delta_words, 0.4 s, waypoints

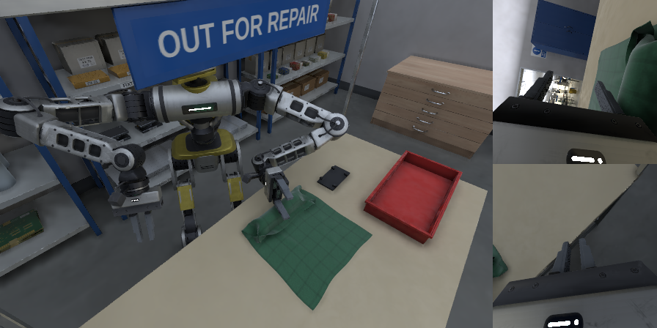R -262 548 366, 11 88 -46, -97 0 -23, 18. L 120 559 474, 32 0 -95, 0 100 0, 80. Base. Camera 668, 0 64 77, 100 0 0

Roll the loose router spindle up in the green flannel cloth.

R left 1 tipright 1 L right 23 down 11 near 24 tipaway 0 B500500500
